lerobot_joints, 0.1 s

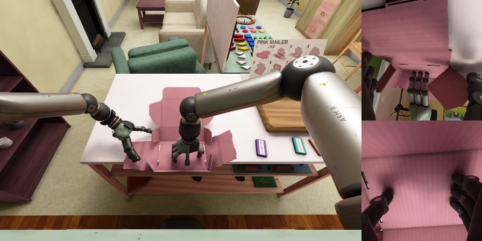R joints 90 12 -119 100 -61 -4 87, 446 -28 820, 0 1 -100, 0 100 1, 90, tips 0 -55 145, 23 53 146, 0 53 147, -23 53 147. L joints 87 43 -128 82 -30 47 -57, 494 173 840, -27 -68 -68, 95 -31 -6, 126, tips 0 80 142, 23 -80 143, 0 -79 144, -23 -79 144. Torso joints 764. Base. Head 0 52. Camera 128 1 1484, 62 0 -79, 0 -100 0
{"right_j1.pos": 90.3, "right_j2.pos": 11.5, "right_j3.pos": -118.8, "right_j4.pos": 99.6, "right_j5.pos": -60.9, "right_j6.pos": -4.3, "right_j7.pos": 86.7, "right_grip.pos": 71, "right_thumb_x.pos": 0.0, "right_thumb_y.pos": -54.7, "right_thumb_z.pos": 144.6, "right_index_x.pos": 23.0, "right_index_y.pos": 52.9, "right_index_z.pos": 146.4, "right_middle_x.pos": 0.0, "right_middle_y.pos": 53.0, "right_middle_z.pos": 146.6, "right_ring_x.pos": -23.0, "right_ring_y.pos": 53.1, "right_ring_z.pos": 146.6, "left_j1.pos": 87.5, "left_j2.pos": 43.0, "left_j3.pos": -128.0, "left_j4.pos": 81.6, "left_j5.pos": -29.6, "left_j6.pos": 47.3, "left_j7.pos": -56.5, "left_grip.pos": 100, "left_thumb_x.pos": 0.0, "left_thumb_y.pos": 80.3, "left_thumb_z.pos": 142.4, "left_index_x.pos": 23.0, "left_index_y.pos": -79.7, "left_index_z.pos": 143.5, "left_middle_x.pos": 0.0, "left_middle_y.pos": -79.5, "left_middle_z.pos": 143.7, "left_ring_x.pos": -23.0, "left_ring_y.pos": -78.9, "left_ring_z.pos": 143.6, "t1.pos": 764.2, "forward.pos": 0.0, "left.pos": 0.0, "turn_left.pos": 0.0, "pan.pos": 0.0, "tilt.pos": 51.7}

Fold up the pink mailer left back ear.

{"right_j1.pos": 89.4, "right_j2.pos": 10.6, "right_j3.pos": -119.5, "right_j4.pos": 97.8, "right_j5.pos": -60.9, "right_j6.pos": -3.9, "right_j7.pos": 86.2, "right_grip.pos": 72, "right_thumb_x.pos": 0.0, "right_thumb_y.pos": -52.9, "right_thumb_z.pos": 145.8, "right_index_x.pos": 23.0, "right_index_y.pos": 52.5, "right_index_z.pos": 146.4, "right_middle_x.pos": 0.0, "right_middle_y.pos": 55.8, "right_middle_z.pos": 147.5, "right_ring_x.pos": -23.0, "right_ring_y.pos": 51.3, "right_ring_z.pos": 147.1, "left_j1.pos": 86.6, "left_j2.pos": 40.5, "left_j3.pos": -128.5, "left_j4.pos": 78.7, "left_j5.pos": -31.2, "left_j6.pos": 49.0, "left_j7.pos": -59.3, "left_grip.pos": 100, "left_thumb_x.pos": 0.0, "left_thumb_y.pos": 93.9, "left_thumb_z.pos": 132.8, "left_index_x.pos": 23.0, "left_index_y.pos": -91.7, "left_index_z.pos": 134.9, "left_middle_x.pos": 0.0, "left_middle_y.pos": -91.5, "left_middle_z.pos": 135.1, "left_ring_x.pos": -23.0, "left_ring_y.pos": -92.0, "left_ring_z.pos": 135.0, "t1.pos": 763.8, "forward.pos": -0.1, "left.pos": 0.0, "turn_left.pos": 0.0, "pan.pos": -0.1, "tilt.pos": 51.7}
